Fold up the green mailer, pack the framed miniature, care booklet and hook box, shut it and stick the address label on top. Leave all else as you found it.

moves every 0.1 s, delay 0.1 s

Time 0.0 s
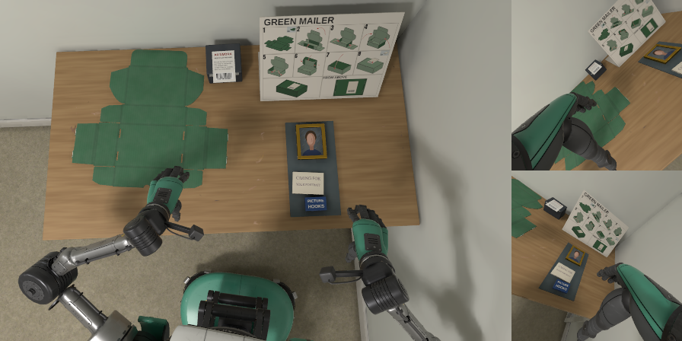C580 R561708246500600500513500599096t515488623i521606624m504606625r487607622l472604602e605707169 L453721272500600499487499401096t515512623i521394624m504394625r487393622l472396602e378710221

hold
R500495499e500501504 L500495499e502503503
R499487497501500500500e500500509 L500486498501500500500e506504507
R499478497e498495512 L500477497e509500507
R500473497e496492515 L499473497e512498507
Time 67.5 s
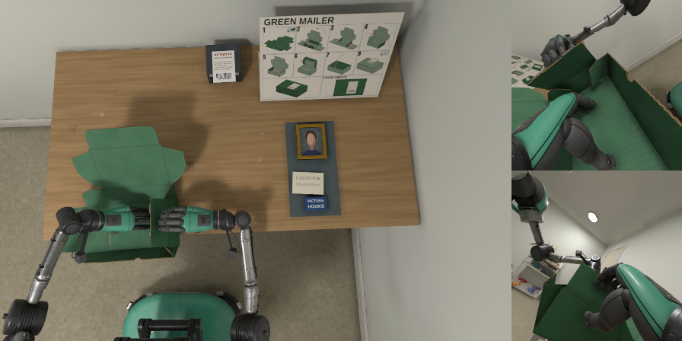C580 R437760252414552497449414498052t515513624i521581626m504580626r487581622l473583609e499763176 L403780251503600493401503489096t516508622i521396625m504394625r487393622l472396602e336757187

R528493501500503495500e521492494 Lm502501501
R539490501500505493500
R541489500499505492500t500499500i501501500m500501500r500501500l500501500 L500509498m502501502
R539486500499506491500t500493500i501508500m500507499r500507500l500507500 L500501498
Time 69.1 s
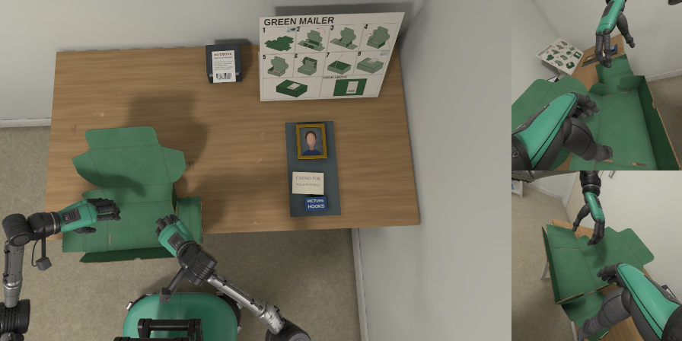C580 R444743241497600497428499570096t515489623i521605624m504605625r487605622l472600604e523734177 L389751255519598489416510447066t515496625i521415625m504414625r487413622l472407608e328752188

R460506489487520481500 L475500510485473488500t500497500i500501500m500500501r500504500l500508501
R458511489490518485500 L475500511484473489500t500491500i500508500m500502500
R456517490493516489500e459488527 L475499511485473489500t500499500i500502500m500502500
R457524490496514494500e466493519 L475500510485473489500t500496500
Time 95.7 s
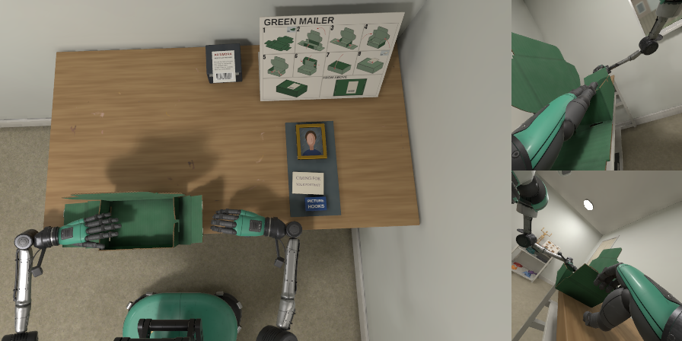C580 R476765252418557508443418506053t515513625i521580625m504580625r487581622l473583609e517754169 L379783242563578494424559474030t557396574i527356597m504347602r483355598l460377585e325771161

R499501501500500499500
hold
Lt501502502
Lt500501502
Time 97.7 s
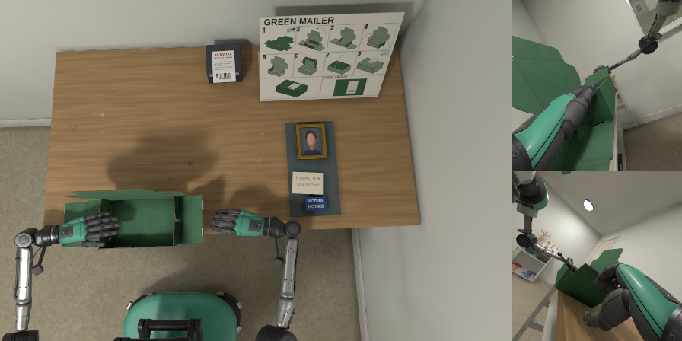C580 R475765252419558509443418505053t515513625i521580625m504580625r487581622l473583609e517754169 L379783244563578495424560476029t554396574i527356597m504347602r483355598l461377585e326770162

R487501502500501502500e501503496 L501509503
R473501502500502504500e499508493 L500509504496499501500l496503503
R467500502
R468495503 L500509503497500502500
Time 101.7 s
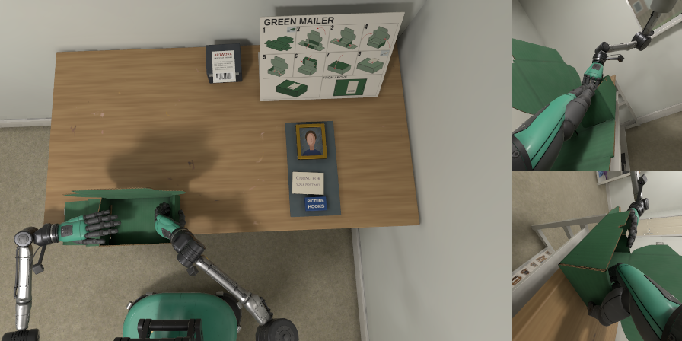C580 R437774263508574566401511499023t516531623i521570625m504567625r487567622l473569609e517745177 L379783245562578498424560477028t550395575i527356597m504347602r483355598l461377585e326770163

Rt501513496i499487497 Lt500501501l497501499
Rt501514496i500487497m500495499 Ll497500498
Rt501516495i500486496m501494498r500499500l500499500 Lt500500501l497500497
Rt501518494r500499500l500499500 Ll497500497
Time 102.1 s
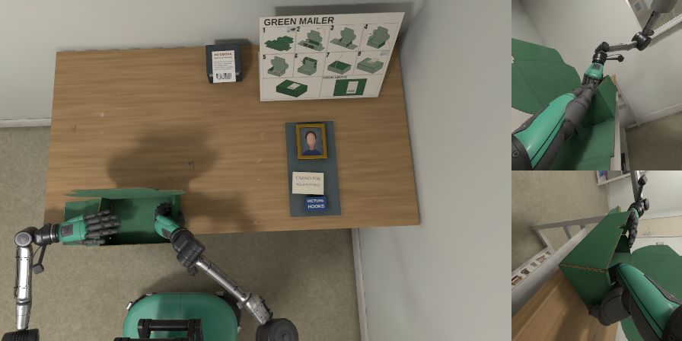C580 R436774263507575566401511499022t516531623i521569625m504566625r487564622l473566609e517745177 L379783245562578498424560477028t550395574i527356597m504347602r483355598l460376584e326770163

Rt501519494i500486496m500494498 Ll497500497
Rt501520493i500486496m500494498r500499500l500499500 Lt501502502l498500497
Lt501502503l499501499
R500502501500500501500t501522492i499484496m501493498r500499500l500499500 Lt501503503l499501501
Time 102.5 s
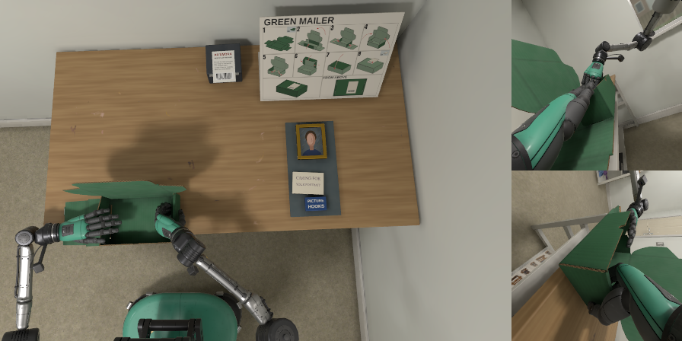C580 R437774264508574566401511500020t515532623i521568625m504565624r487563622l473565609e517745177 L379784245563578496424560476027t551394572i527356597m504347602r483355598l458375580e326770163

R501502501499500504500t502523492m500492498l500499500 Lt499502504l499501502
R501502501499500507500t502524491i499483495m500492497r500499500 Ll499501503
R501502501499500510500t502526490i499482495m500490497r500498500l500498500 Lt498502505l500502504
R501502501499500512500t503526489i499482494m501490496
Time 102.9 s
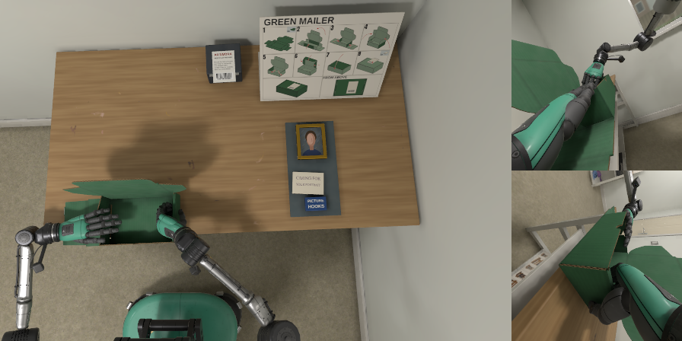C580 R437774264502575566400503500016t514534623i521565625m504563624r488562622l473564609e518745176 L379784246563578495424560476027t550394573i527356597m504347602r483355598l459375580e326770164

R501501501499500513500t504527489m501490496r500498500l500498500 Lt498502504l500503504
R500501501499500514500m501490496r501494498l500498500 Ll499503504
R499501501500500515500i500488496r501493497 Lt499502504
R499501500500500514500t505523490i500492498m500492497r501492497l500497499 Ll499503504
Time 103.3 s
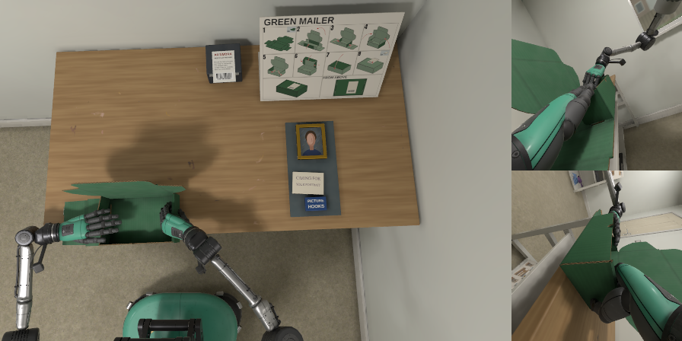C580 R438774264488575565401485500005t513538622i520556622m505559623r488561622l473563609e520747171 L379783246563578496424560476027t549394574i527356597m504347602r483355598l459376583e326770164

R500501501499500514500i500494498m500493497r500493497
R500502501499500515500t507524490 Ll499503504
R501502501499501515500i500495498 Ll499503504
R501502502499501515500l499493499 Lt500502503l499504505
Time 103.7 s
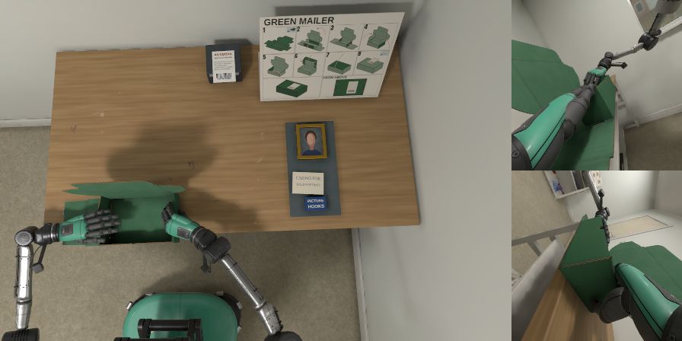C580 R438775263474572564406467499005t511537622i520555623m504559624r487563622l473568610e521749167 L379783246563578496424560476028t549394575i527356597m504347602r483355598l460377584e326770164

R501501502500501511500t510524490i500496499r501490496 Ll499503504
R500501502501502505500i500497499 Ll499503504
R498501502501502495500l498490498 Lt501502502
R497500502501501487500t512524490
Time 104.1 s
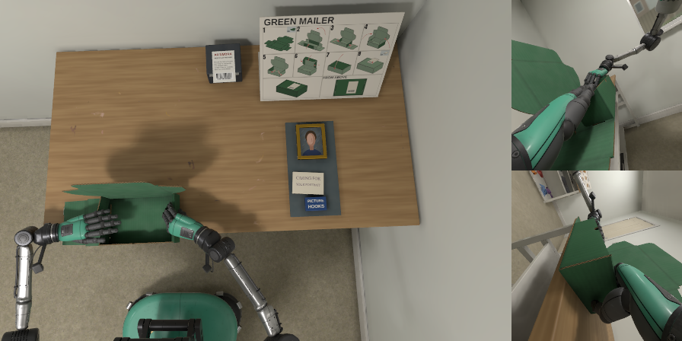C580 R438775263469571564408461499005t511537622i520555623m504559624r487564623l474571610e521752165 L379783246563578497424560476028t548395575i527356597m504347602r483355598l460377585e326770163

R496500502501500483500l497491499 Lt501501502
R495501501501500483500
R494501501501501482500i500495498
R494502501501501483500l499495500 Lt501501501
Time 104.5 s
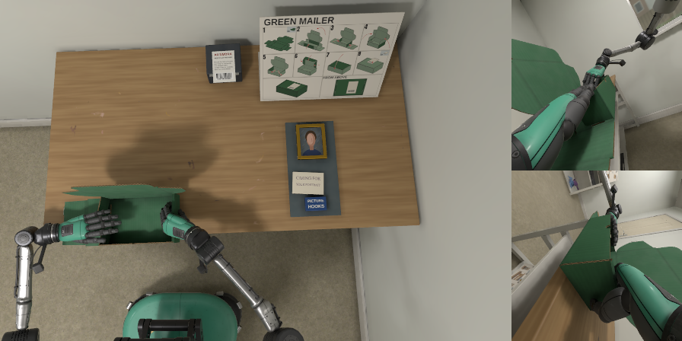C580 R438774263489575565401487499005t514538622i520556623m504558624r487560621l472563609e521746171 L379783246563578497424560477028t549394575i527356597m504347602r483355598l460377585e326770163

R495502500501500489500m500493497l501497500 Lt503502501
R497502500500500496500
Rt507526488i500492497m500492497l501498500 Ll498503503
Rr500496499 Lt502502502
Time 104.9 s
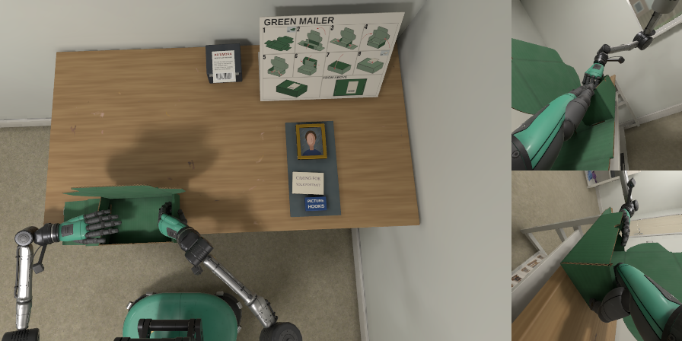C580 R438774264500575566400501500004t515538623i521556623m504557623r488558620l472560609e519745175 L379783246563578497424560477028t549394574i527356597m504347602r483355598l461377585e326770163

Ri499492498
R497503501501500501500t507524490i499494498m500493497l500499500 Lt502501502
R497503505506500501500t507520493i499497500m500495498 Ll498502502
R496504509512500501500t506516495i500499500
R496505511514499500500t506514495i501500500m501496498e501505495 Lt502502501
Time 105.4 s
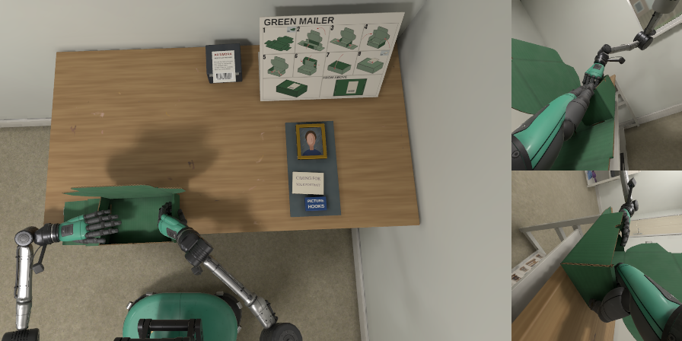C580 R437774264500573568400500500004t515537623i521556623m504557624r487557621l472558609e519745174 L379783245562578497424560477027t550394574i527356597m504347602r483355598l461378586e326770163

R497506510513499500500t505512496e501505495 Lt504503501
R498507508510500501500t504511496i500501500m500496499r501497499 Lt505503502
R499511506507500501500t501510497m500497499 Lt504503502l497502502
R500515505t499510497i500501501 L501508501497500501500
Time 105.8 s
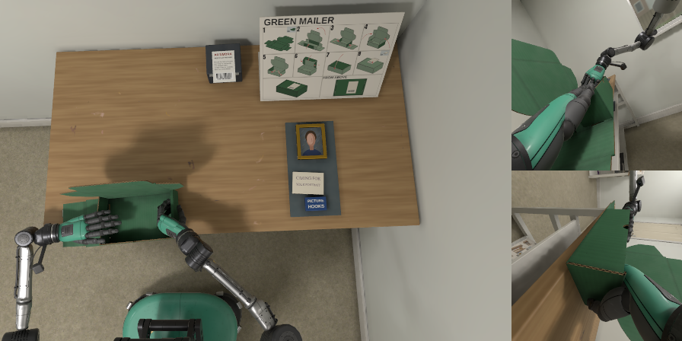C580 R436774268500560580400500499006t519536624i521557624m504557624r487557621l472558609e520747173 L379783245562578497424560476028t550394574i527356597m504347602r483355598l461377585e326770163

R500518505t497512496i500498499m500499500r500499500
R500521505 Lt502502503
R500522504t499512496
R501522504 Lt501502503l499502502
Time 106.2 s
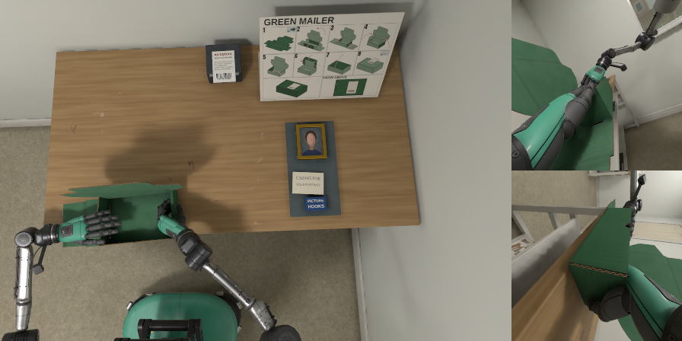C580 R436774268500560580400500500006t517535624i521556623m504557624r488557621l472558609e519747173 L379783245562578497424560476028t551395574i527356597m504347602r483355598l459378585e326770163

R501522505t500511496 Lt500502503
Ll500501501
Lt500501503
hold
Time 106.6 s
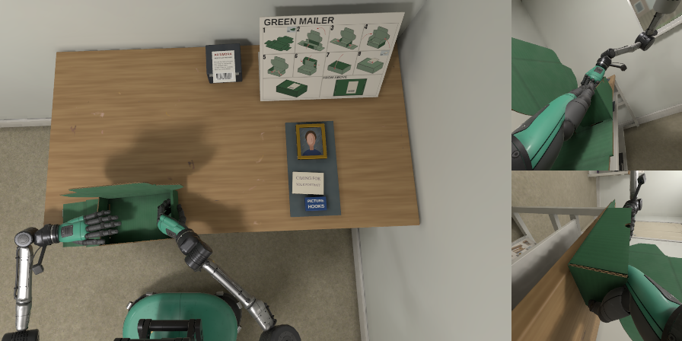C580 R436775268500561579400500500007t515535624i521556623m504557624r488557621l472558609e519747173 L379783245563578496424560476028t550394574i527356597m504347602r483355598l460378586e326770163

R501521505 Lt499501503
Rt501511497 Lt501503503
hold
Rt501510497 L501508504t503503503l500501501
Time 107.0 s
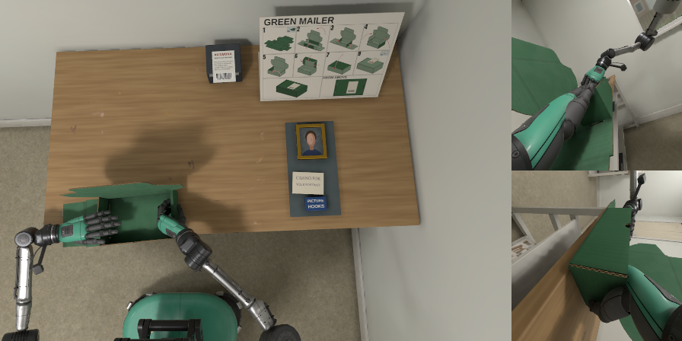C580 R436775268500561579400500500007t515535624i521556623m504557624r488557621l472558609e519747173 L379783245563578496424560476027t550394574i527356597m504347602r483355598l460378586e326770163

R501518506502498500500t500504499 Lt501502503
R501514507498497500500t500499500i500501500m500501500r500501500 Lt500502503
R501508508495497500500l500501500
R502503509494497501500t502499500i500503500m500503500r500503500l500503500 Lt499501503
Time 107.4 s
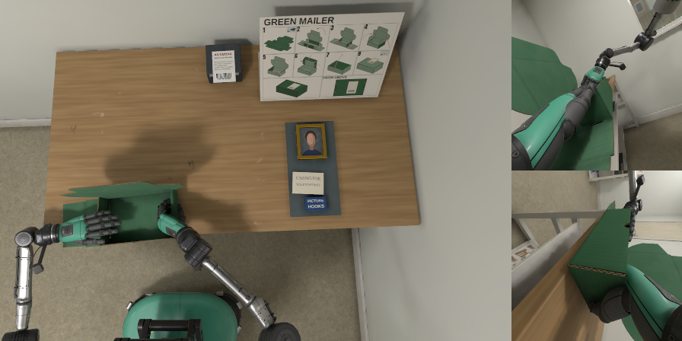C580 R436776268499566575400501498009t514533624i521556623m504557624r488558621l472558609e519746174 L379783245563578496424560476028t550395574i527356597m504347602r483355598l461378586e326770164

R502497508493497501500t501498499i500503500m500503500r500503500l500504500 L501508502t499501504
R501493505492497501500t500496500i500505501m500506500r500506500l500506500 Lt498501504l498501501
R499494502494497501500t500489500i500513501m500513500r500513500l501510500 Lt500502503
R499498501t500490501i500513502m500512501r500512500l500510500 Lt498502504l497501501
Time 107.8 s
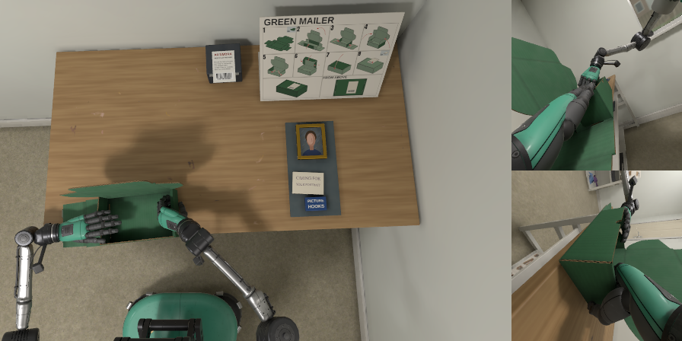C580 R436774270497575567400500495016t515531623i521561624m504562624r488563621l472563609e517744179 L379783245563578496424560476027t550394574i527356597m504347602r483355598l461377585e326770163

R500501501499500500500t500492501i500509501l500510500 Lt500503503l497500500
Rl499507500 Lt503503503
R500501502t500498500i500501500l500504500 Lt503503503
Lt504503503
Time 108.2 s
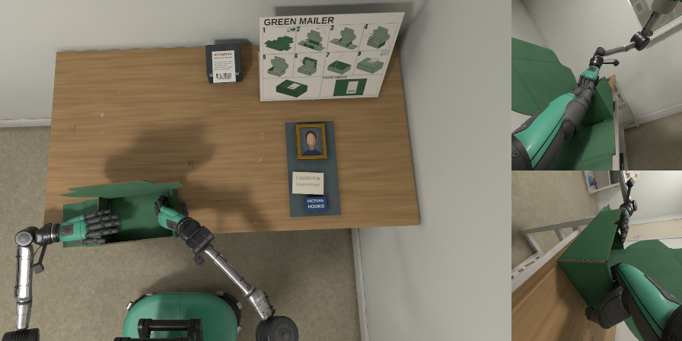C580 R436774269496576565400500494036t515521625i521572625m504573625r488573621l472575609e517743179 L379783245563578496424560476028t550395574i527356597m504347602r483355598l461376584e326770163

Ll497502502
hold
Rt500498500i500502500m500502500r500502500l500502500 L501507501t502503503
Rt500493500i500507500m500508500r500508500l500506500 L501499501
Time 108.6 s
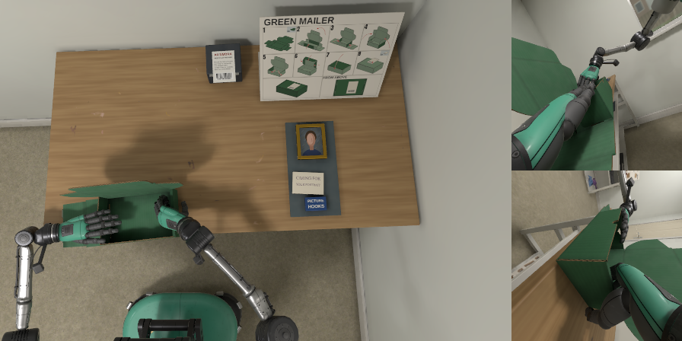C580 R436774270496575565400500494037t515521624i521573625m504573625r488573621l473576609e517743179 L379783245563578496424560476028t551395574i527356597m504347602r483355598l460376584e326770163

Rt500490500i500510500m500510500r500510500l500510500 L501488500t501502503l497503502
R500500501497499499500 L495480496500497499500l498502502
R499497501494499499500l500504500 L485475490503494497500t502499499l501500500
R498496497486499498500 L472478481506490495500t503499498l502498499
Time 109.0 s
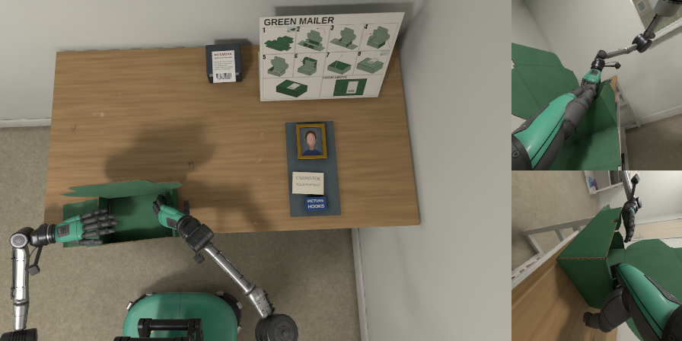C580 R436774270496577563400500493056t515511624i521582625m504582625r488583621l473585609e516743180 L378778245563578498425561474030t552397577i527356597m504347602r483355598l458379586e325770162

R498498493479500496500 L463481476509487493500t503499497
R499500492475501495500 L458483473510486492500
R499502492474501494500 L457484472510486491500t502500499l501500500
R499502492474501495500 L458485473510486491500t501500500
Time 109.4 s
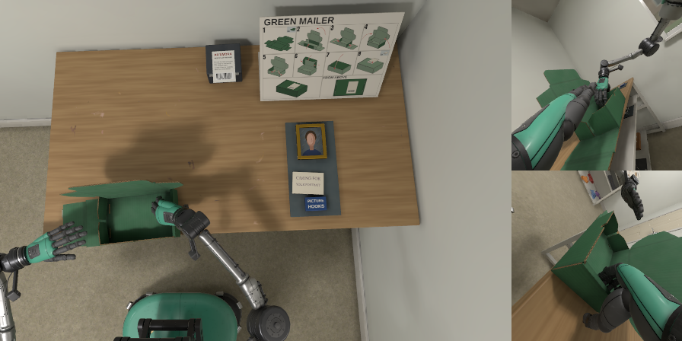C580 R436774267501593537400504493057t515511624i521583625m504583625r488583621l473585609e511740187 L363769236569570521437571470029t555396574i527356597m504347602r483355598l460377585e320773145

R499502492475501495500 L460488473510486491500
R500505493480501496500 L464499474510487491500t501500500l500501500
R499509495485501496500 L468511475509488490500
R500514497491501498500 L473524476509490488500l500501500
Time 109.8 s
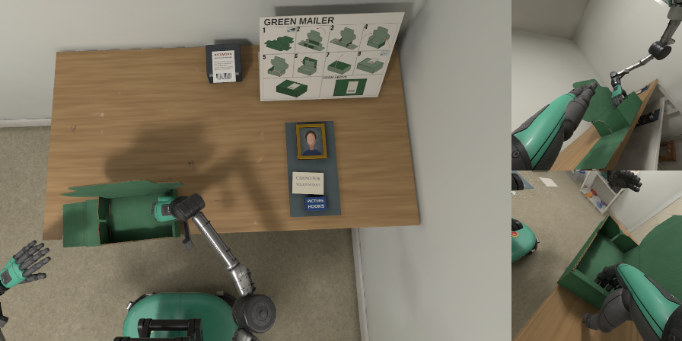C580 R436776262507600506401508492057t515511624i521583625m504583625r488583621l473585609e501736195 L347765225570556544453583470030t557396574i527356597m504347602r483355598l461379588e326776126

R500516499 L477532477508492488500l499497496
R501517499 L486526485505495492500
L495513495502498496500t498500500
R502516499i500504501m500504501 L499504501500500499500
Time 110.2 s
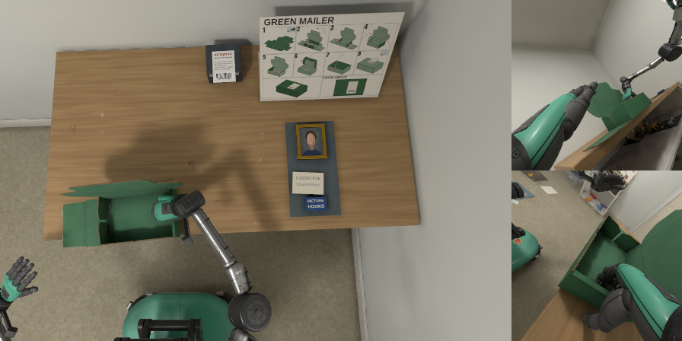C580 R435777262506600501400506493055t515511624i521580624m504580624r488583621l473585609e498737196 L339774218572541557468591475030t557396574i527356597m504347602r483355598l460380588e337779118

Ri501505502 L500501502
Rm501505502
Ri501506502m501505502
Rm501505501
Ri501507501m500505501 L500500502
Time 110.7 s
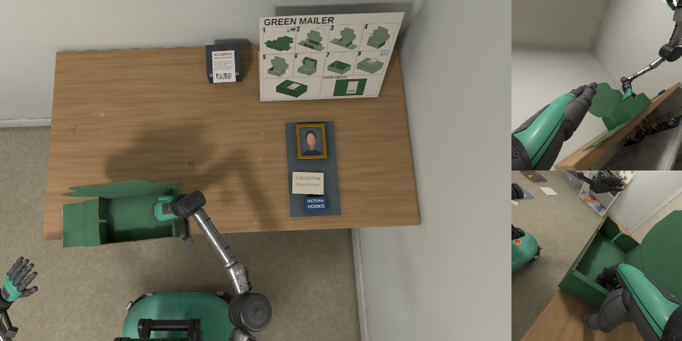C580 R435777262505600501400505493055t515510624i521580625m504581625r488583621l473585609e499737196 L338774218572541557468591475030t555396574i527356597m504347602r483355598l460379588e338779118

Ri501508501
Rm500505501
Ri501509501
hold
Ri501509500 Lt501500501i500501501l500501500
Ri501510500m500504501 Lt516513508i499508508m500504504r500501501
Lt523541526i497518517m500516513r501508508l501500499
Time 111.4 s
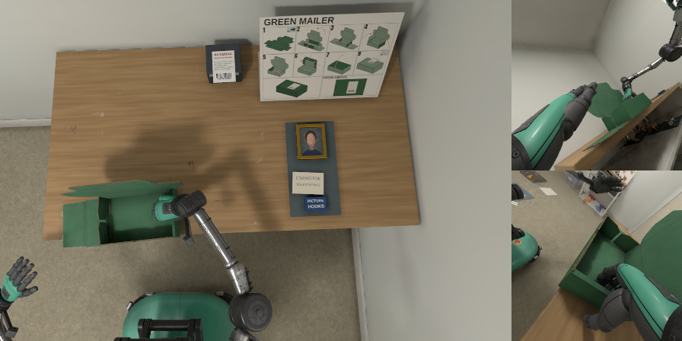C580 R436777262505600501400505493057t515510624i521581625m504583625r488583621l473585609e499737196 L339774218572541556468591475029t556397575i527357598m504347602r483355598l461381590e338780118

Ri502510501 Lt507571542i496526521m500530518r503517514l504503504
Ri502511501 Lt467590544i496526518m500534518r504524517l508509508
Lt445578526m500529510r504528516l509513510
Rm499503501 Lt450550508i498513506m500518505l507510508
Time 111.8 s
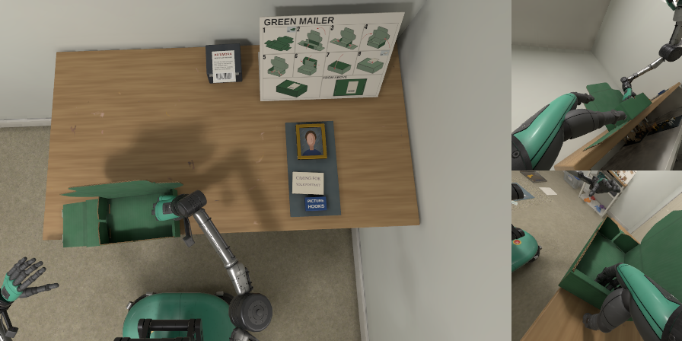C580 R436777262505600501400505493057t515510624i521581626m504584625r488583621l473585609e499737196 L339774218572541556468591475078t557475622i522385620m504380623r486376614l467387596e338780118

Ri502512500 Lt475525497r501513505l504506504
hold
Rm499502501 L501506506502500499500t494495500i500504501m500506500r500507501l501503502
Ri502513499 L504519514509502497500t495487501i500509501m500511500r500511500l501505503e500504516
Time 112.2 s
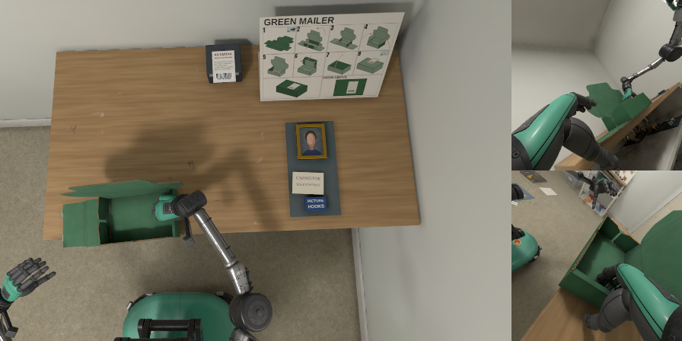C580 R436777262505600501400505493057t515510624i521581626m504584625r488583621l473585609e499737196 L339774218572540557468591475096t520511623i521395624m504393625r488393621l472398603e338780118

L507532519514502496500t496482501i500512501m500512500r500513500l500509504e498504523
L506540516513500495500t499486500i500512500m500512500r500512500l500510504e502504524
L505541511510499495500t499487500i500511500m500512500r500513500l500509503e505503521
Ri502513500m499502502 L507539509508498496500t500494500i500511500m500512500r500513500l500508502e500502519
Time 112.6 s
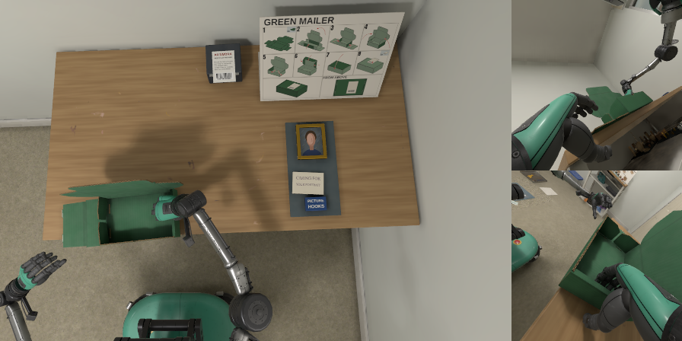C580 R436777262505600501400505493058t515510624i521582625m504584625r488583621l473585609e499737196 L341787224575525562474596492070t515493624i521409625m504407625r488408621l472408608e338781126

Ri502513500 L509533513506498497500i500501500m500501500r500505500l500504501e499501519
Rm499501502 L513521521t501487499i500505500m500501500r500503500l500504500e502501522
L516506525t500498500m500504500r500502500l500504500e504501519
L512490519500502502500t500494500m500504500
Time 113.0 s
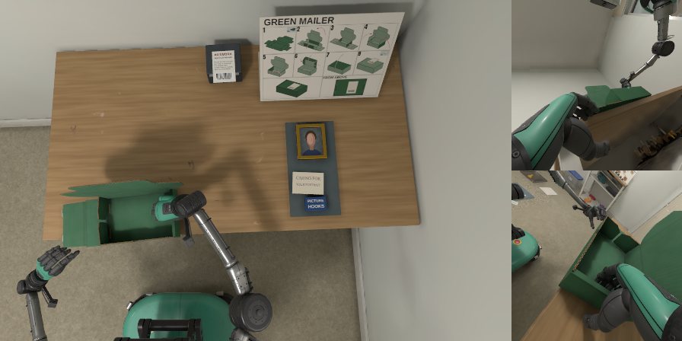C580 R436777262505600501400505492058t515510624i522583625m504583625r488583621l473585609e499737196 L346798230574517565478598499053t516483624i521416626m504413625r488417621l472415609e339782135

L505479511500503503500t499505501i500501500m500501500r500501500
L500471505499504504500t500503500m500501500r500501500
Ri501511499 L499469504498504504500t500504500i500501500m500503500
Ri500510499 L500467504497506505500t500502500
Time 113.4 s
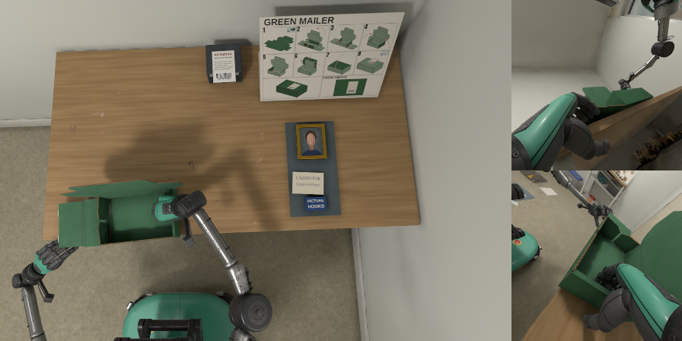C580 R435777262505600501400505492059t515510624i522585625m504583625r488583621l473585609e499737196 L348788234576521561474596500052t515485624i521418625m504418625r488419621l472417609e338782137

L501467507496507507500
Ri500507500m500502502 L503467511494508509500
L507469515492508510500
Ri500506500m501503502 L511472517491508511500
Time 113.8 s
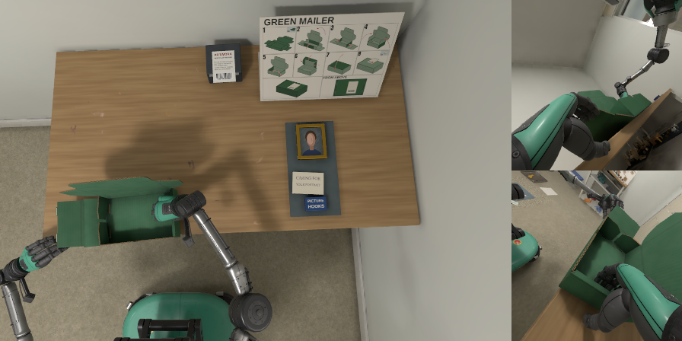C580 R435777262505600501400505492059t515510624i522586625m503582625r488583621l473585609e499737196 L349775236579534551463593497051t515487625i521419626m504422625r488419621l472417609e332779138

Ri499505500 L515475518491507510500m499498500
Ri499504500 L519478519491506509500
L522480519491505508500
Ri499503501 L524482519491506506500m500498500
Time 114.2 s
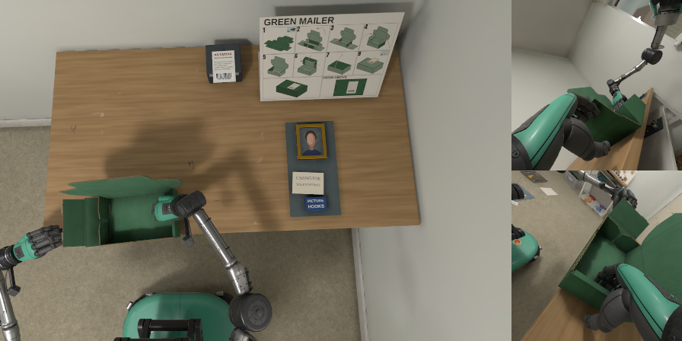C580 R435777262505600501400505492059t515510624i522586625m504582625r488583621l473585609e499737196 L356765243578551537449586490052t515487625i521419625m504421625r488419621l472417609e324775146

L525484518492506504500m500498500
Ri498502501m501504502 L526488517493507503500m500499500
Ri498501500 L527491515495507501500m500501500
R502517500 L525495513497507498500
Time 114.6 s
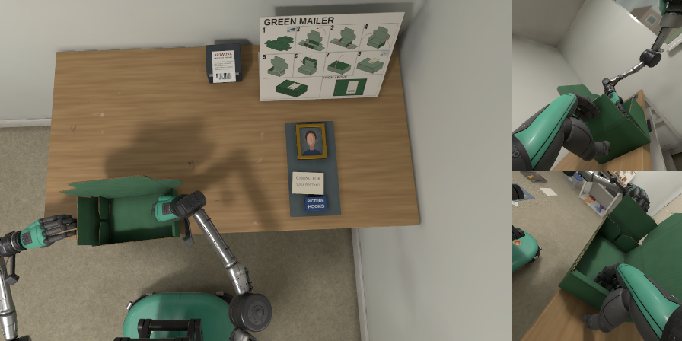C580 R435777262505600501400505492059t515510624i522586626m504582626r488583621l473585609e499737196 L367759249577559523443581486052t515487625i521421625m504419625r488419621l472417609e322771157

Ri498500500 L523500512499506496500t500499500i500499500l500501500
Rm502505501 L522503511500505496500
Ri498500500 L520504510501504498500t500500499i500498500l501500500
Ri498499500 L517504509502501502500t500501500m500499500l500499500
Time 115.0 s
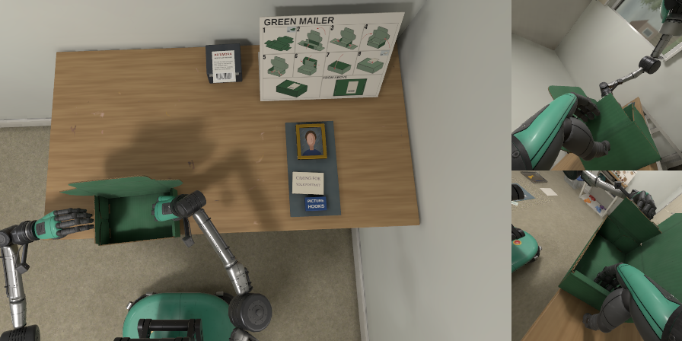C580 R435777262505600501400505492059t515510624i522585626m504582625r488583621l473585609e499737196 L376758252582555515446583490051t515486625i521421625m504420625r488419621l472418609e327769165

L513504508503498508500i501496500r500499500
Ri498498500 L511503507503495514500
L508503507503492518500t500501500i500496500m500499500l500499500
Ri498497500m500506501 L507505507504492519500r500499500
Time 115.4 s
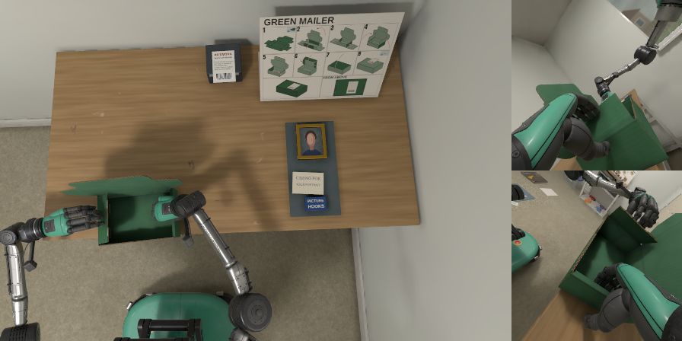C580 R435777261505600501400505492059t515510624i521585625m505582625r488583621l473585609e499737196 L381759255573565521435575491054t515488624i522418625m504419625r488419621l473417609e327769168

Ri498497501m500506502 L507506507505492519500l500499500
L507506507506493519500
Ri498496501 L506507507507493519500
L505508507507493518500
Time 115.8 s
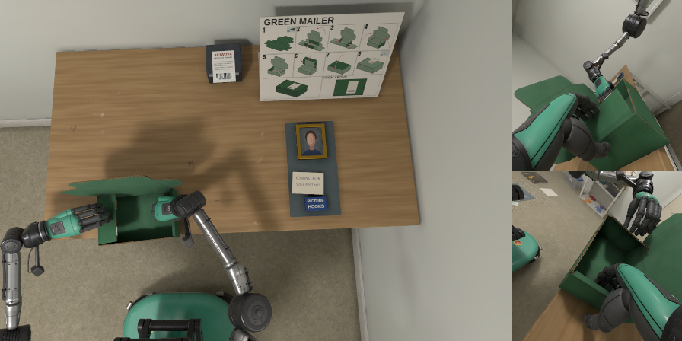C580 R435777261505600501400505492059t515510624i521585625m504582625r488583621l473585609e499737196 L383762257550580533418556489056t515488624i521416625m504419625r488418621l473416609e322766167

Ri499495500 L505510507508494517500t500498500i500504500m500501500r500502500l500502500
L504511507508495516500t500495500i500503500
Ri499494500 L503511507508495516500t501488499i500506500m501503500r500503500l500503500
Rm500507501 L501511506508496516500t501479496i500511499m501506499l500502500
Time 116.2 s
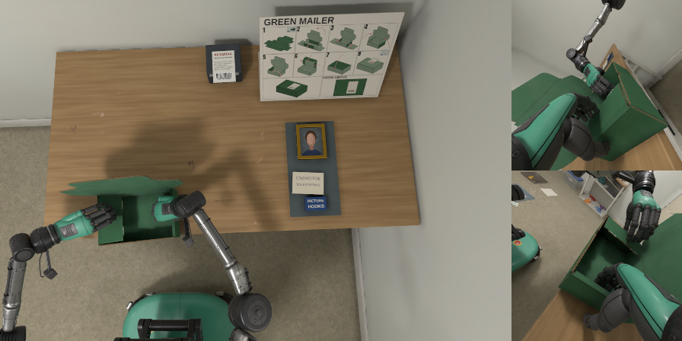C580 R435777261504600501400505492058t515510624i521585625m504582625r488583621l473585609e499737196 L384766260526585546407535487052t515486624i521417625m504419625r488420621l473417609e319764167

L501511506508497515500t502469492i499517498m501509498r500504500l500504500
Ri499494500 L501511506508498513500
Ri499494501m500508502 L502510506507499511500t502474493i500514498m500508499r500504500l500504500
Ri500496501 L502510504506499510500t503481495i500513498m500506500r500507500l500507500
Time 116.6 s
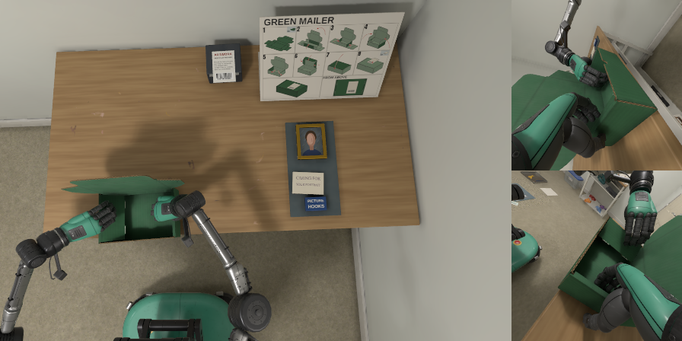C580 R435777261505600501400505492057t515510624i520582625m504582625r488583621l473585609e498737196 L382769262506582557402517486028t514471622i520427624m505428623r488423621l473421609e318763167

L502510504505499510500t504480494i500515497m500506500r500507500l500507500
L501511504504500509500t505480493m500504499
Ri501498500 L501510505503500508500t505477492i500515497m500506499r500506500l500505500
Lt505477492i500513497m500506499r500505500l500505500
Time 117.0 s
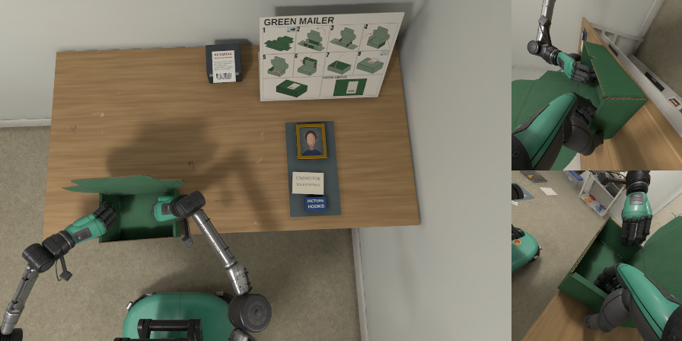C580 R435777261505600501400505492057t515510624i520581626m504583625r488583621l473585609e498737196 L381771263494577564401504486014t514464621i521435624m505435623r488430621l473429609e317762167

Lr500505500l500505500
Ri502499501m500507502 L502506504t505476491i499513496m500505499r500504500l500504500
hold
L502507504499500501500t506476490
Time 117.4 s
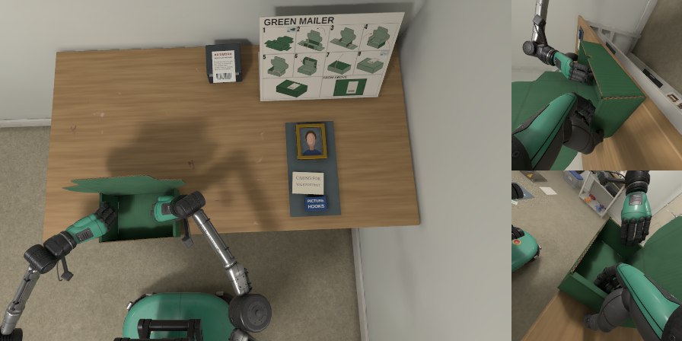C580 R435777262505600502400505493057t515510624i520581625m504583625r488583621l473585609e499737196 L381771263492576565401502486012t514464622i521436624m505437624r488437621l473434609e317762167

Ri502499500 L500509504499500505500m500505498
Ri502500500 L498510504499500508500
Rm499506501 L496512505498500509500m500506498
L495512505498500507500
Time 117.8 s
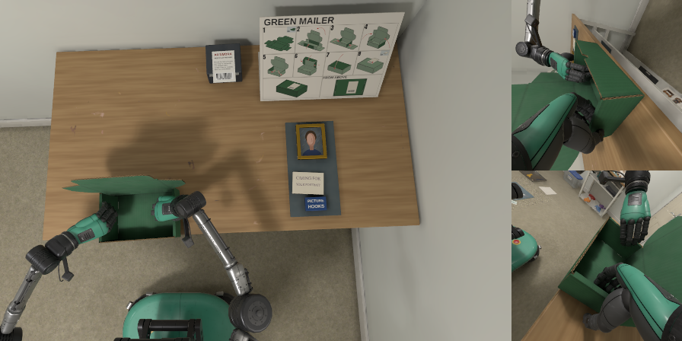C580 R435777262505600502400505493058t515510624i521583625m505585625r488583621l473585609e499737196 L381771263487574566401495486012t515464622i520435624m504437624r488437621l473435609e317762168

L495513505
Lt504476489m500506498
Rm499503501 L495513505497499502500
Rm499503502
hold
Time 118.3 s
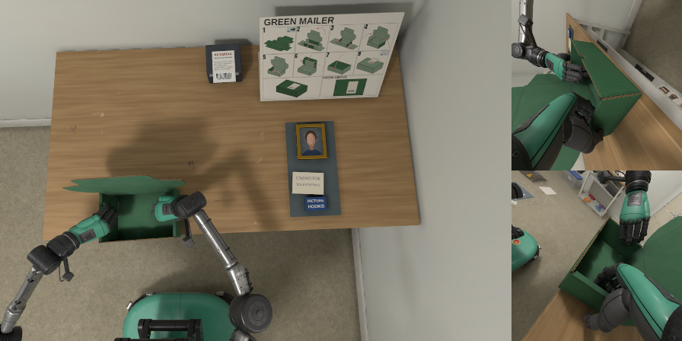C580 R435777261505600502400505493059t515510624i521583625m504585625r488583621l473585609e499737196 L381771262485574566401491487013t514463622i520434624m503436624r488437621l473435609e317761169

Ri502498501m499502502 L495512505498499500500
L494512505498499497500
Rm499502502 L494512505499499494500
L493512505499499491500
